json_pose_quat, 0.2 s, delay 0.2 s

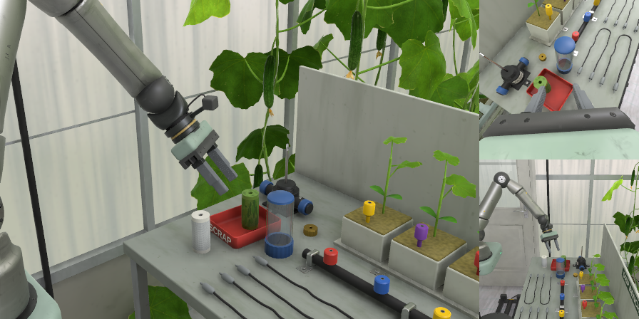R 539 21 130, 35 -54 -77, -84 -54 0, 54. Base. Camera -135 -781 653, 60 68 -41, 75 -66 0
{"arm": {"position": [0.539, 0.021, 0.130], "rotation": [0.164, 0.824, -0.451, 0.301], "gripper": 0.054}, "base": [0.000, 0.000, 0.000]}

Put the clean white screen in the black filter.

{"arm": {"position": [0.475, 0.025, 0.123], "rotation": [0.173, 0.814, -0.467, 0.299]}, "base": [0.000, 0.000, 0.001]}
